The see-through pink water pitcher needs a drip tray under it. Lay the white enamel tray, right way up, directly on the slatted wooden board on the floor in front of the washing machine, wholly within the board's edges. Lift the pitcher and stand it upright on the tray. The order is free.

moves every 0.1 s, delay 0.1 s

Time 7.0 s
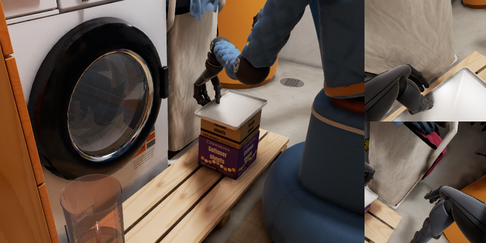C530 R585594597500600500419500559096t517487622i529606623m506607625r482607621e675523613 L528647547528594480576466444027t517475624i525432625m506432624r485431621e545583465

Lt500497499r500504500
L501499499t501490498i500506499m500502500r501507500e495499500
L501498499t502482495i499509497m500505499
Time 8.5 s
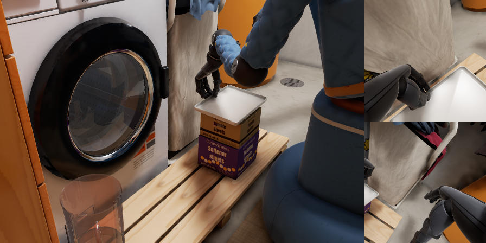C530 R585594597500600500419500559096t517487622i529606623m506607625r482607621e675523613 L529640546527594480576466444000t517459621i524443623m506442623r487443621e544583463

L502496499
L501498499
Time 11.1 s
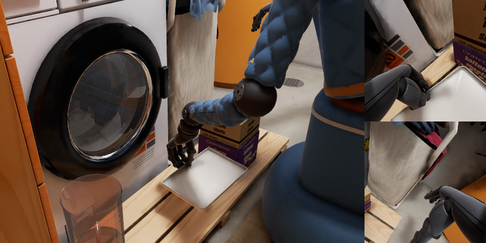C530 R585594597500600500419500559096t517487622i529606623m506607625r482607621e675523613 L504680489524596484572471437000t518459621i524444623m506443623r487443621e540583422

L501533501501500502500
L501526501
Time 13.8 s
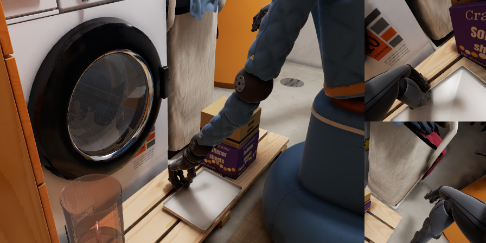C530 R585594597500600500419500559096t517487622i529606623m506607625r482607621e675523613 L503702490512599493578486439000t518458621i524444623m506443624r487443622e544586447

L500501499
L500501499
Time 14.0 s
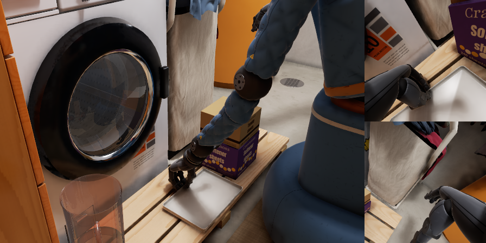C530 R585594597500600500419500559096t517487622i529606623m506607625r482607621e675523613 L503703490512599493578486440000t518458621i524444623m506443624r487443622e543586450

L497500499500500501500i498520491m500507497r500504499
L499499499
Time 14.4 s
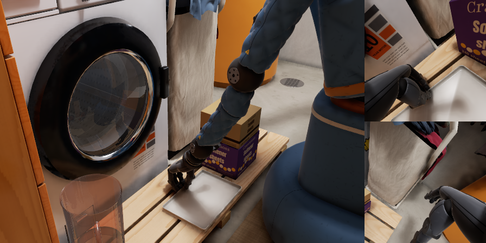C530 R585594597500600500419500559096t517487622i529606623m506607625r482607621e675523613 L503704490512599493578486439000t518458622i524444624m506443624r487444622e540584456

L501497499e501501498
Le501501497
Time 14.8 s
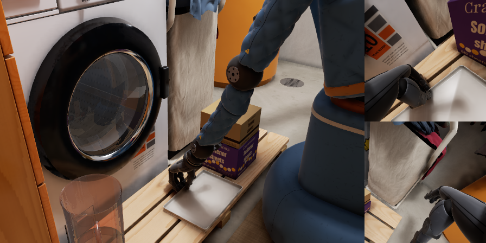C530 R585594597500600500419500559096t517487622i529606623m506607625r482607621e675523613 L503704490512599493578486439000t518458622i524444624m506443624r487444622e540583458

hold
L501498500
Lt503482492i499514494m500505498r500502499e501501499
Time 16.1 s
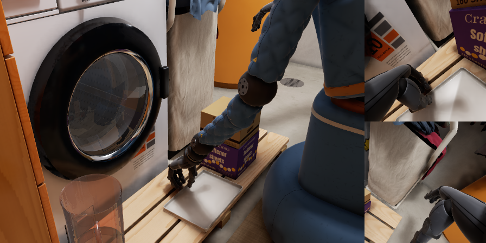C530 R585594597500600500419500559096t517487622i529606623m506607625r482607621e675523613 L504699490511599492579486440017t517469623i525435624m506436624r486436621e546587441

L518498489500499500500
L518502489
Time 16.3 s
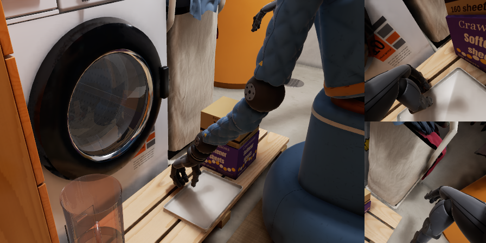C530 R585594597500600500419500559096t517487622i529606623m506607625r482607621e675523613 L507698488511599492579486440019t517471623i525435624m506435624r486434621e549588436

L510508493500499501500
L503510498
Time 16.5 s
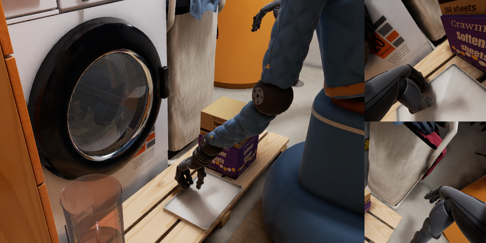C530 R585594597500600500419500559096t517487622i529606623m506607625r482607621e675523613 L511698485512599492579486440020t517471623i525435624m506435624r486434621e553588434

L501507502500499500500
L498503503
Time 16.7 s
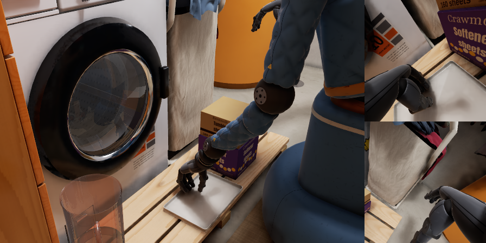C530 R585594597500600500419500559096t517487622i529606623m506607625r482607621e675523613 L512701485511599492580487441020t517471623i525435624m506435624r486434621e554588437

L493500504
L490499507
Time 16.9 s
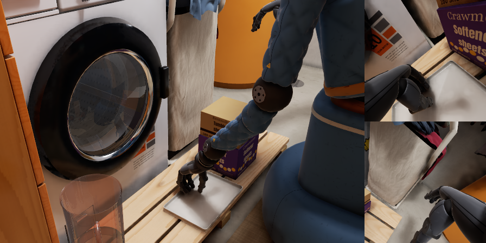C530 R585594597500600500419500559096t517487622i529606623m506607625r482607621e675523613 L511702486511599492580486442020t517471623i525435624m506435624r486434621e553588439

L490499508m500499501
L491499507
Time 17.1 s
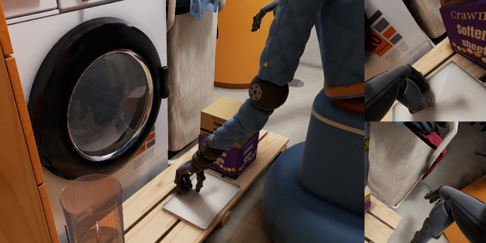C530 R585594597500600500419500559096t517487622i529606623m506607625r482607621e675523613 L509702487511599492580487441019t517471623i525435624m506436624r486434621e551588442

L492499506m500498501
L493499504m500497501
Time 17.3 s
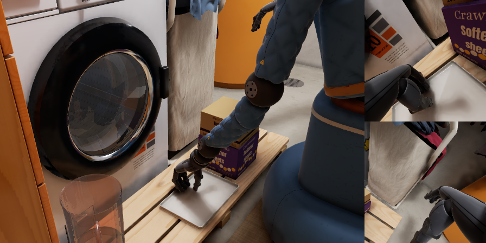C530 R585594597500600500419500559096t517487622i529606623m506607625r482607621e675523613 L507702489511599492580487441019t517471623i525435624m506437624r486434621e549588444

Lm500496501
L499499500
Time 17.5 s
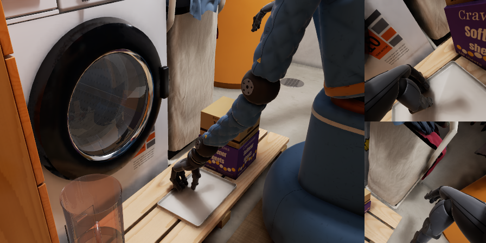C530 R585594597500600500419500559096t517487622i529606623m506607625r482607621e675523613 L505702490511599492580487441019t517471623i525435624m506437624r486434621e547587446

hold
L501499500m500496501
hold
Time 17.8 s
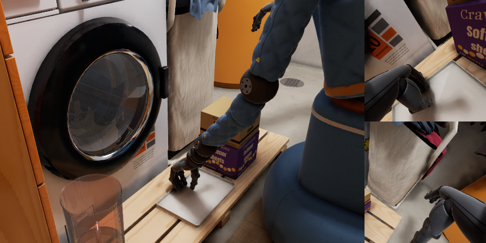C530 R585594597500600500419500559096t517487622i529606623m506607625r482607621e675523613 L505702490511599492580487441019t517471623i525435624m506436624r486434621e547587447

hold
L501494499m500497501
L503488497t500501500i500499500m500496501
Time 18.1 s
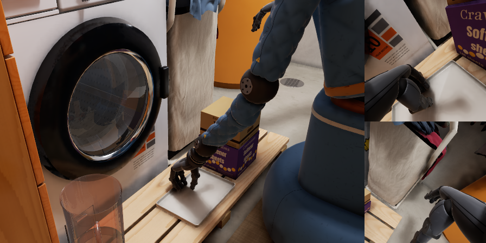C530 R585594597500600500419500559096t517487622i529606623m506607625r482607621e675523613 L505702490511599492580487441020t517471623i525435624m506435624r486434621e547587447

L505480495m500499500
L505472493t500502500i500498500r500498500
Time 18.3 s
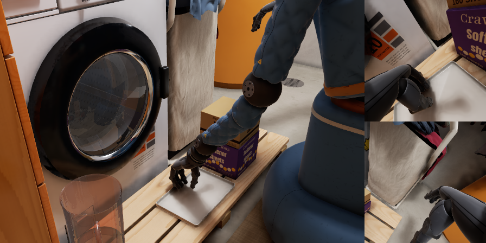C530 R585594597500600500419500559096t517487622i529606623m506607625r482607621e675523613 L505700489511599492580487442021t517472623i525435624m506432625r486434621e549588441

L501465486501499502500m500501499
L497461480503497503500t500502500i500498500m500500499r500498500
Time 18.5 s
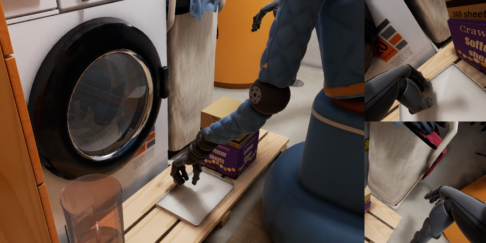C530 R585594597500600500419500559096t517487622i529606623m506607625r482607621e675523613 L506694488511599492580487442023t517472623i525434624m506432625r486434621e552588432

L492459475504496505500
L488460472503496506500t500502500i500497500m500498500r500498500
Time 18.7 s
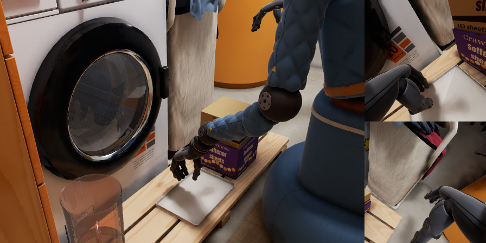C530 R585594597500600500419500559096t517487622i529606623m506607625r482607621e675523613 L506685484509599494581490443024t517473623i525433624m506432624r486432621e555586421

L486461471503496505500
L485461472504495505500t500503500i500497500m500498500r500498500
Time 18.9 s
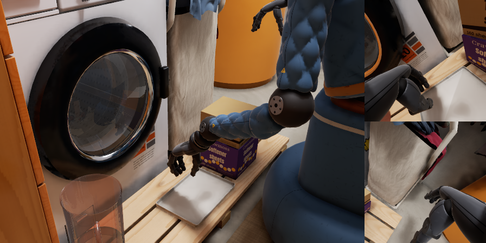C530 R585594597500600500419500559096t517487622i529606623m506607625r482607621e675523613 L503676478504600497584495445026t517474623i525432624m506432624r485431621e558584412

L486461472503495506500
L486461471503496506500t500503500i500498500m500498500r500498500
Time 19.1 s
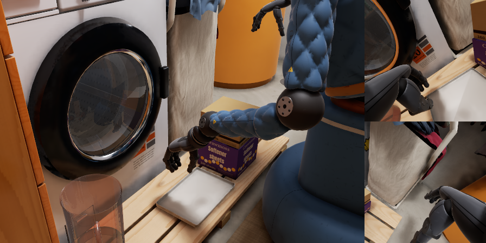C530 R585594597500600500419500559096t517487622i529606623m506607625r482607621e675523613 L500668472501600500586499448029t517476623i526430624m506430624r485430621e560580404

L484463470503495506500
L483465469504495506500t500502500i500498500m500497500r500497500
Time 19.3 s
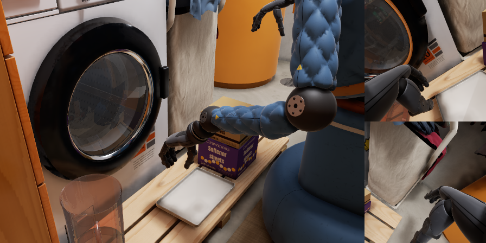C530 R585594597500600500419500559096t517487622i529606623m506607625r482607621e675523613 L497659466496600502587504451031t517477623i526429624m506430624r485429621e562577397

L482467467504495507500
L480470466503495507500
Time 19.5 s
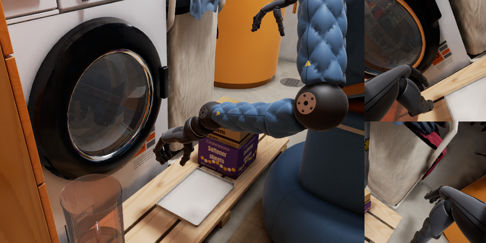C530 R585594597500600500419500559096t517487622i529606623m506607625r482607621e675523613 L493651459492600504589509454034t517478623i526428624m506428624r485428621e564572391

L478475464503495506500
L477479462503496506500
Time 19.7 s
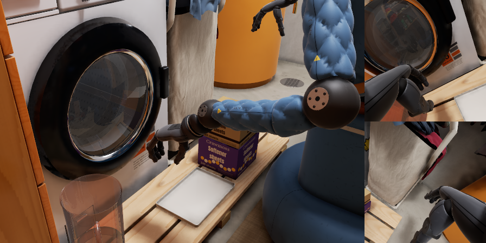C530 R585594597500600500419500559096t517487622i529606623m506607625r482607621e675523613 L489644452486599506590515458035t516479623i526427624m506427624r485427621e566568386

L475485461502496506500
L474490460502495506500
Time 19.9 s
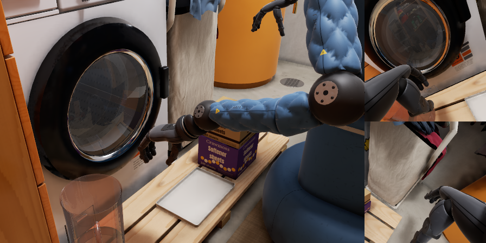C530 R585594597500600500419500559096t517487622i529606623m506607625r482607621e675523613 L484640443482598508590520461036t516479623i526427624m506427624r485426621e566564382

L472494460502495506500
L472497461502496505500
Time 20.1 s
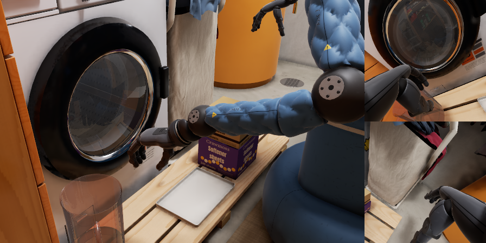C530 R585594597500600500419500559096t517487622i529606623m506607625r482607621e675523613 L477637434477597509590525465036t516479623i526427624m506427624r485426621e566562379

L474498464502496505500
L477498467501496505500
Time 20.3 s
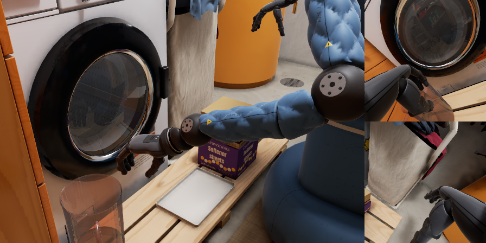C530 R585594597500600500419500559096t517487622i529606623m506607625r482607621e675523613 L471637426473596510590529468036t516479623i526427624m506427624r485426621e564560378

L482499473501497504500
L486501480501498503500
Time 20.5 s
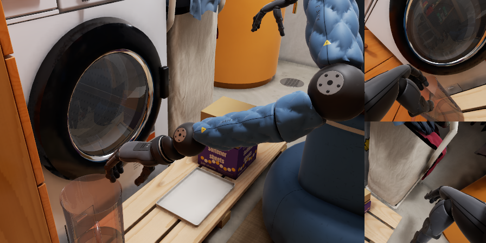C530 R585594597500600500419500559096t517487622i529606623m506607625r482607621e675523613 L466637418469595510590533471036t516479623i526427624m506427624r485426621e563560378

L492504488500498502500
L497506495
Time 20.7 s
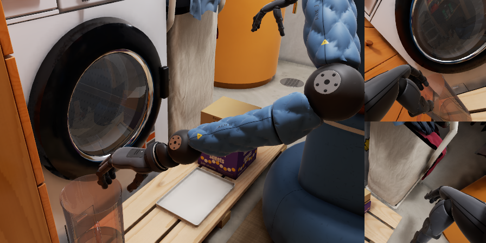C530 R585594597500600500419500559096t517487622i529606623m506607625r482607621e675523613 L462637413467594511590535473036t516479623i526427624m506427624r485426621e561560378

L500504499
hold
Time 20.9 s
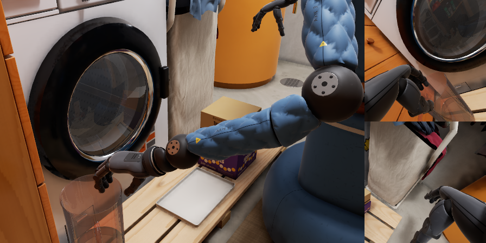C530 R585594597500600500419500559096t517487622i529606623m506607625r482607621e675523613 L461639412466594510590535474036t516479623i526427624m506427624r485426621e561561379

hold
L500505500
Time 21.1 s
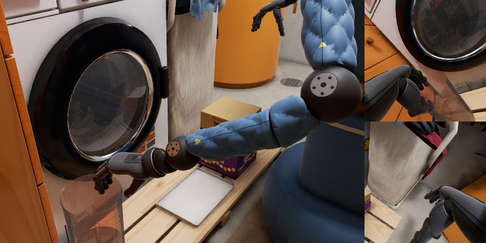C530 R585594597500600500419500559096t517487622i529606623m506607625r482607621e675523613 L461639412466594510590535474036t516479623i526427624m506427624r485426621e561562380

L500511500i500501500m500501500r500501500
L500517501500500501500t501496500
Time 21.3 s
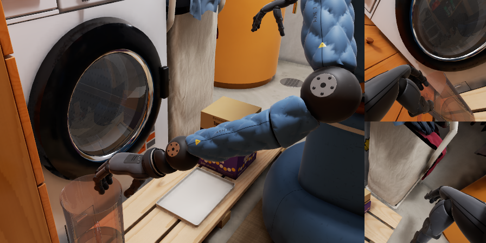C530 R585594597500600500419500559096t517487622i529606623m506607625r482607621e675523613 L461640412466594510590535474036t516479623i526427624m506427624r485426621e561562380

L500522501t500498500m500502500r500503500
L500525501t500497500i500501500m500501500
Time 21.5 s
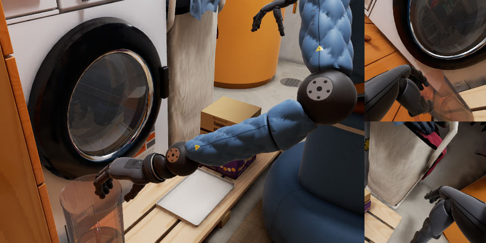C530 R585594597500600500419500559096t517487622i529606623m506607625r482607621e675523613 L461644412466593510590536474034t517478623i526428624m506427624r485427621e560565383

L500526500t501490498i500506499m500503499r500503500
L501523500t500499500i500503500m500503500
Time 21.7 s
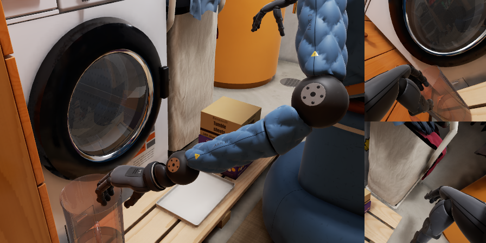C530 R585594597500600500419500559096t517487622i529606623m506607625r482607621e675523613 L461650412465593510590536474032t517477623i526428624m506428624r485429621e559569387

L501519500t500496500i500502500m500502500r500502500
L500514500t499503501i500499501m500500501
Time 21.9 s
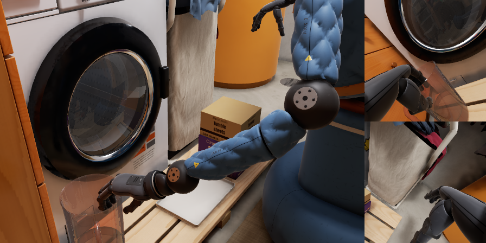C530 R585594597500600500419500559096t517487622i529606623m506607625r482607621e675523613 L461656412465593510590536474024t517471622i525432624m506430624r485430621e558572390

L500510500t500498500i500501500m500501500
L500505499t501490498i499507499m500503500
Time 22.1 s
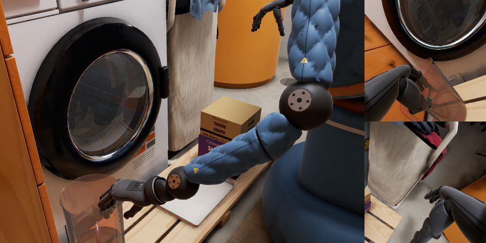C530 R585594597500600500419500559096t517487622i529606623m506607625r482607621e675523613 L461659413465593510590536474025t517472623i526431624m506431624r485431621e556573393

Lt500502500i500501500m500501500
Lt500505501
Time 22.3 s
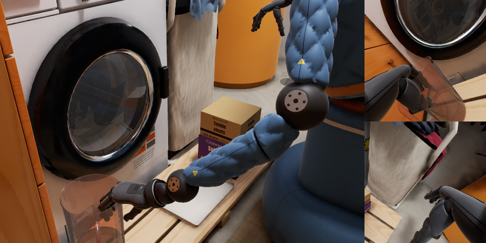C530 R585594597500600500419500559096t517487622i529606623m506607625r482607621e675523613 L461661412465593510589536474021t517470623i525433624m506432624r485431621e555574394

L501498500t499503502i500500501m500502501r500504500
Lt500498500i500503500m500504500r501506500
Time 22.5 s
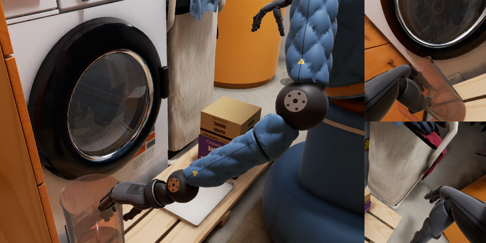C530 R585594597500600500419500559096t517487622i529606623m506607625r482607621e675523613 L461661412465593510590536474022t517472623i525433624m506432624r486431621e555574394

Lt500495500i500505500m500505500r501506500
Lt500495500i500505500m500506500
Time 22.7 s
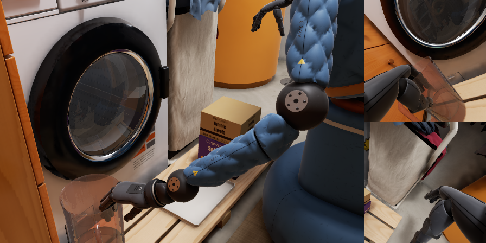C530 R585594597500600500419500559096t517487622i529606623m506607625r482607621e675523613 L461661412465593510590536474021t517472624i525435625m506434625r486435621e556574394

Li500504500m500505500r500501499
Lt500496500i500501500m500505500
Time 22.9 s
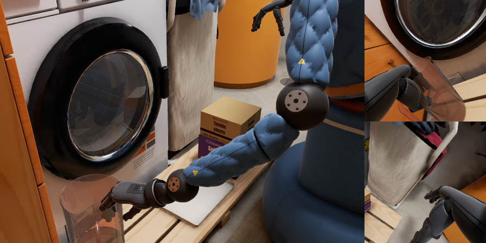C530 R585594597500600500419500559096t517487622i529606623m506607625r482607621e675523613 L461661413465593510589536474014t517469623i525437625m506437625r486436622e556574394

Lt500496500i500499500m500506500
Lt500496500m500505500
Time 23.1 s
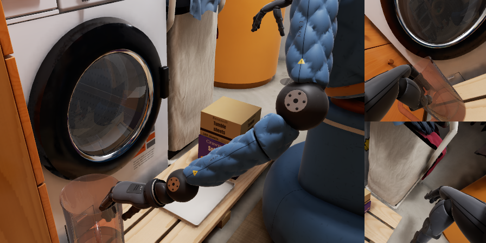C530 R585594597500600500419500559096t517487622i529606623m506607625r482607621e675523613 L461661413465593510590536474010t517466624i525439625m506441625r486436621e555574394

Lt500496500m500501500
Lt500496500m500500499
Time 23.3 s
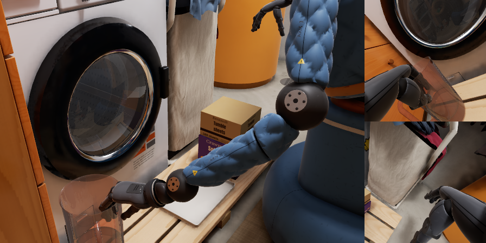C530 R585594597500600500419500559096t517487622i529606623m506607625r482607621e675523613 L461661413465593510590536474007t517464624i525437625m506443625r486436621e555574394

Lt500496500
Lt500498499i500502499m500503499
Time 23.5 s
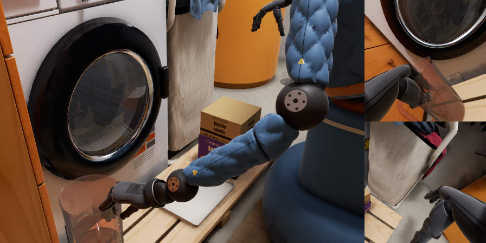C530 R585594597500600500419500559096t517487622i529606623m506607625r482607621e675523613 L461661413465593510590536474005t517462624i525437625m506442625r486436621e555574394

Lt501490496i499508498m500506498r500502500
Lt503479490i499513495m500508496r500503499
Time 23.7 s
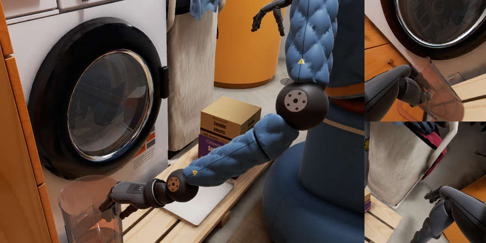C530 R585594597500600500419500559096t517487622i529606623m506607625r482607621e675523613 L461661412466593510590536474003t517460624i525437625m506443625r486436621e555574394

Lt504473486i499516494m500510495r500504499
L501497500r500504499
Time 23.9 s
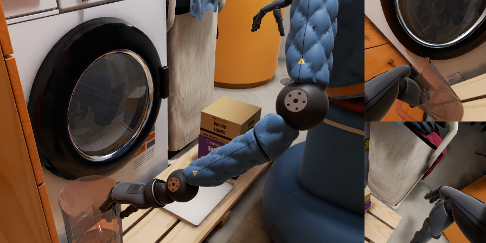C530 R585594597500600500419500559096t517487622i529606623m506607625r482607621e675523613 L461661412466593510590536474000t517458622i525440624m506444624r486438621e555574394

L500495500t503476488i499514495r500503499
L500492500r500503499
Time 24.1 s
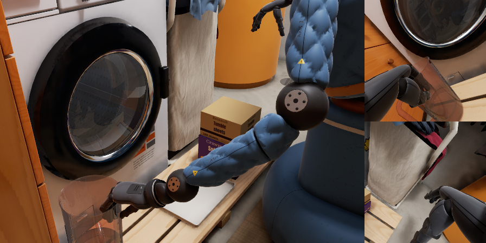C530 R585594597500600500419500559096t517487622i529606623m506607625r482607621e675523613 L461661412466594510590535474000t517457622i525440624m506444624r486439620e556574394

L500487500
L499481500i499513495
